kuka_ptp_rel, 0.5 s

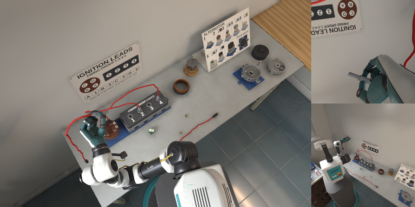R joints 40 -1 123 -87 -79 -116, 296 -401 592, -35 -78 52, 66 -60 -45, 0, tips 18 35 105, 20 55 106, 6 45 63, -10 43 56, -22 42 51. Torso joints 450. Base. Camera 158 -14 1374, -10 -42 -90, -97 24 -1

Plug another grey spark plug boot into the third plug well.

PTP_REL {A1 -0.17, A2 -0.38, A3 0.02, A4 -0.35, A5 0.22, A6 0.14}
